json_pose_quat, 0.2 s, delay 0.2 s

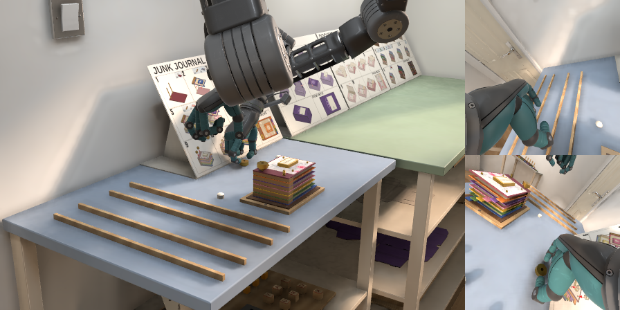R 366 -122 9, -1 0 -100, -27 96 0, 21, tips 17 22 107, 17 72 107, 6 43 74, -10 41 66. L 159 128 160, 1 0 -100, -50 -87 0, 21, tips 17 -21 106, 17 -72 108, 6 -44 74, -10 -40 66. Base. Camera -704 787 496, 74 -60 -32, -63 -78 0
{"right": {"position": [0.366, -0.122, 0.009], "rotation": [0.003, 0.137, -0.991, 0.001], "gripper": 0.021, "thumb": [0.017, 0.022, 0.107], "index": [0.017, 0.072, 0.107], "middle": [0.006, 0.043, 0.074], "ring": [-0.010, 0.041, 0.066]}, "left": {"position": [0.159, 0.128, 0.160], "rotation": [0.000, 0.967, -0.256, 0.004], "gripper": 0.021, "thumb": [0.017, -0.021, 0.106], "index": [0.017, -0.072, 0.108], "middle": [0.006, -0.044, 0.074], "ring": [-0.010, -0.040, 0.066]}, "base": [0.000, 0.000, 0.000]}

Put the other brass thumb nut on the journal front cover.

{"right": {"position": [0.366, -0.121, -0.003], "rotation": [0.001, 0.137, -0.991, 0.002], "ring": [-0.010, 0.040, 0.065]}, "left": {"gripper": 0.022, "thumb": [0.017, -0.022, 0.107], "middle": [0.006, -0.044, 0.075]}}
